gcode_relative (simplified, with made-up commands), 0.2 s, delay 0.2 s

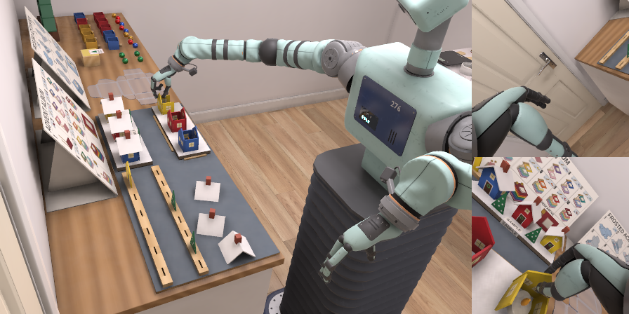R 451 -680 91, 8 -1 -100, 99 -11 8, 6, tips 13 26 105, 13 52 106, 5 36 62. L 405 315 285, 0 0 -100, -100 0 0, 81, tips 13 10 103, 18 -89 104, 3 -90 105. Base. Camera 813 634 849, -37 -70 -60, -91 41 8

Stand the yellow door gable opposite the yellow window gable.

T1 G91 G1 X4.9 Y9.6 Z25.8 A0.0 B0.0 C0.0 S6.0
